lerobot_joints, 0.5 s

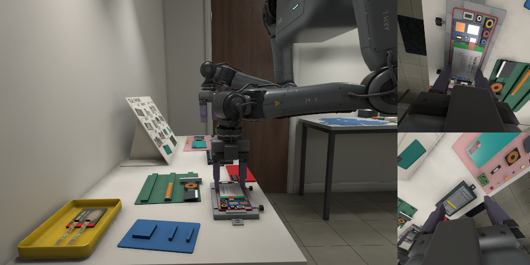R joints -15 7 -6 127 13 -112 25, 329 -250 163, 0 0 -100, -50 -87 1, 94. L joints -17 7 -23 109 47 -91 66, 299 186 34, 0 -2 -100, 100 -1 0, 57. Torso joints 559. Base. Camera 377 775 273, 0 -99 -17, -100 0 -3
{"right_j1.pos": -14.5, "right_j2.pos": 6.9, "right_j3.pos": -5.6, "right_j4.pos": 126.7, "right_j5.pos": 13.4, "right_j6.pos": -112.2, "right_j7.pos": 24.8, "right_grip.pos": 100, "left_j1.pos": -16.9, "left_j2.pos": 7.0, "left_j3.pos": -23.2, "left_j4.pos": 108.9, "left_j5.pos": 47.3, "left_j6.pos": -90.5, "left_j7.pos": 66.3, "left_grip.pos": 61, "t1.pos": 558.9, "forward.pos": 0.0, "left.pos": 0.0, "turn_left.pos": 0.0}

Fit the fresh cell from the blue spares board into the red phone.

{"right_j1.pos": -14.5, "right_j2.pos": 6.9, "right_j3.pos": -5.7, "right_j4.pos": 126.7, "right_j5.pos": 13.4, "right_j6.pos": -112.2, "right_j7.pos": 24.8, "right_grip.pos": 100, "left_j1.pos": -17.0, "left_j2.pos": 6.1, "left_j3.pos": -21.9, "left_j4.pos": 108.3, "left_j5.pos": 46.9, "left_j6.pos": -90.1, "left_j7.pos": 65.3, "left_grip.pos": 77, "t1.pos": 558.9, "forward.pos": 0.0, "left.pos": 0.0, "turn_left.pos": 0.0}
